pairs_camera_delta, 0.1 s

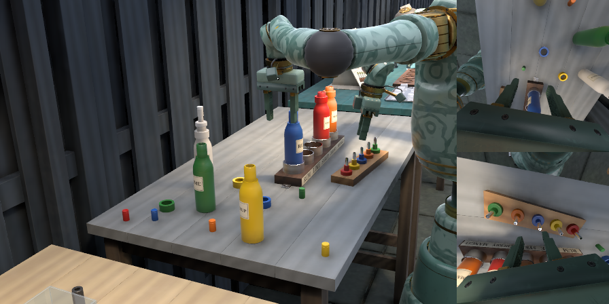R 408 -55 1597, -14 93 34, -11 32 -94, 38. L 137 -91 1340, 7 92 37, -85 -14 51, 57. Base. Camera 593, -5 -95 -32

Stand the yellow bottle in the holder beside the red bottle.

R: position x=-18 y=+11 z=-28 rotation rx=-0.4 ry=-2.0 rz=-0.2 | L: position x=-24 y=+22 z=-48 rotation rx=-0.5 ry=+8.1 rz=+3.6 | base forward=+0 left=+0 turn_left=+0.0
